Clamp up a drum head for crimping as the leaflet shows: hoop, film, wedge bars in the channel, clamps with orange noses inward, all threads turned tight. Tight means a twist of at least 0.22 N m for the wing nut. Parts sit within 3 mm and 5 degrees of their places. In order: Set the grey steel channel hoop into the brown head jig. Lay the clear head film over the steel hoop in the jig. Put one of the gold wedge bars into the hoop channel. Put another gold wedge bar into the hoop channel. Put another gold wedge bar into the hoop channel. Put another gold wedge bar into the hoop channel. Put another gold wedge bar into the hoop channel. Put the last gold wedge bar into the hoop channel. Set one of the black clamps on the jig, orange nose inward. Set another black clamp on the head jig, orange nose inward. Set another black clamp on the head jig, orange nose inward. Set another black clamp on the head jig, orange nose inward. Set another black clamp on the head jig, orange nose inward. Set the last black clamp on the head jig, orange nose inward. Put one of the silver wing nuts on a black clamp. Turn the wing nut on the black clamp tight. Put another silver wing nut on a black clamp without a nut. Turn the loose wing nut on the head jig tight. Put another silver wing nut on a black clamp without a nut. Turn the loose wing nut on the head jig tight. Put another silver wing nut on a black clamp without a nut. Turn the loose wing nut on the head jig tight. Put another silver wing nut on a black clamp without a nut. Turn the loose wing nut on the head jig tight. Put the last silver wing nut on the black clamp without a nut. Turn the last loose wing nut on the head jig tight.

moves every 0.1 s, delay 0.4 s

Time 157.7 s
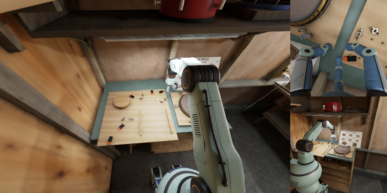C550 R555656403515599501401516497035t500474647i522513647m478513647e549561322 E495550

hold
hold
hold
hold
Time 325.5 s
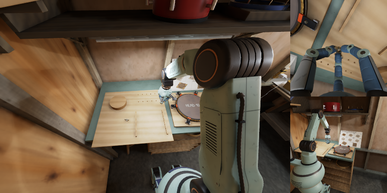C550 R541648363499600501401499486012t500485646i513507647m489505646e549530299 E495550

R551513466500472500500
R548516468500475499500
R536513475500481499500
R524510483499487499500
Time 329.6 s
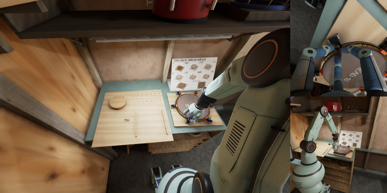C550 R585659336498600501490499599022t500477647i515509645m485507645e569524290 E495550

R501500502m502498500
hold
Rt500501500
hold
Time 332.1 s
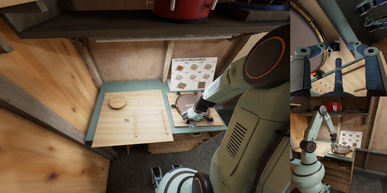C550 R582660328500600501412500452047t500466647i526515647m473515646e567522287 E495550

R491500515t500506498
R495501517
R501501518
R507500516
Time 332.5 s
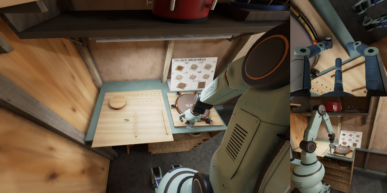C550 R576660326500600500412500453048t500465648i526515647m473515646e564521287 E495550

R513500511t500497501
R516501505t500496502
R515501498t500495502
R513500492t500495502
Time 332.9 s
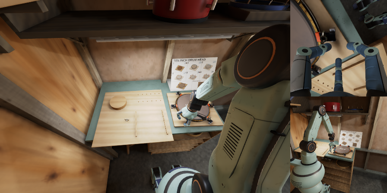C550 R575660333500600500412500453043t500473645i526515647m473515646e564523290 E495550

R509500488t500495501
R504500486
R499500485
R495500485
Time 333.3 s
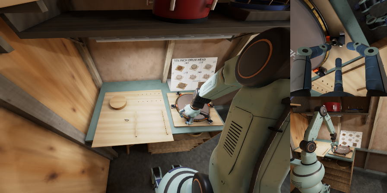C550 R581660334500600500412500453044t500471646i526515647m473515646e567523289 E495550

R490500488t500502500
R485500493t500504499
R484500501t500505499
R486501507t500506499
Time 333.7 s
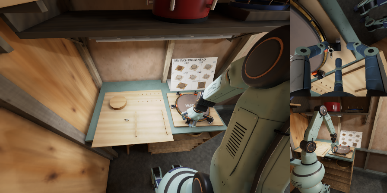C550 R582660329500600501412500453048t500465647i526515647m473515646e567522287 E495550

R490501512t500507498
R493501517t500505499
R499500518
R505500517
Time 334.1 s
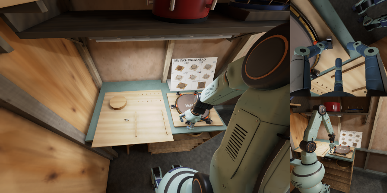C550 R577660326500600500412500453048t500464648i526515647m473515646e565521286 E495550

R511500514t500498501
R515501508t500496501
R515501500t500495501
R513500495t500493501
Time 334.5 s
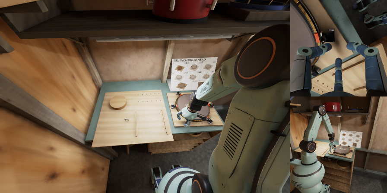C550 R574660331500600500412500453042t500473646i526515647m473515646e564523289 E495550

R509500495
Rt500495501
Rt500496501
hold
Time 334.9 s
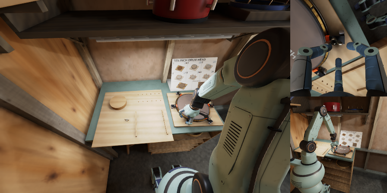C550 R580660334500600500412500453043t500472646i526515647m473515646e567524290 E495550

R500500499t500498501
R502500494t500499501
R503500489t500500501
R502500487t500501500
R499500487
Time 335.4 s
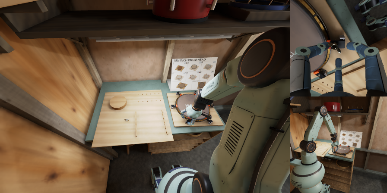C550 R582660333500600500412500453047t500467647i526515647m473515646e567524290 E495550

R494500487t500503499
R489500489t500504499
R486500495
R486500501t500506498
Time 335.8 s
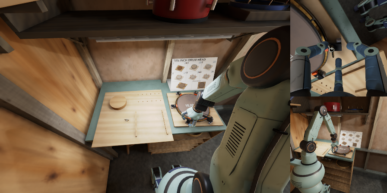C550 R582660330500600500412500453048t500466648i526515647m473515646e568523288 E495550

R487501506
R489500511t500506498
R493500514t500505499
R498500516
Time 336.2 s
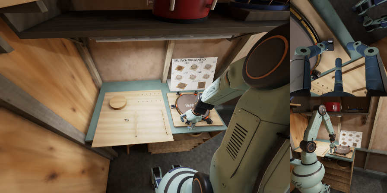C550 R578660326500600501412500453048t500465648i526515647m473515646e566521286 E495550

R503500516
R506500514t500503501i495497500m505498500
R505495509m509495500
R503489504500501500500t500502501
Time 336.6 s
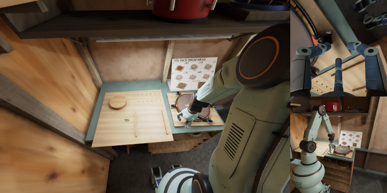C550 R574661330500600500412500453043t500473645i526515647m473515646e564522289 E495550

R506490501500507500500t500503501i495497500m504498500
R511494499500514500500t500503499i495497498m503498498
R515497499500516500500t500512495i483490492m515491492
R515499499500517500500t500504499i494497498m506497498
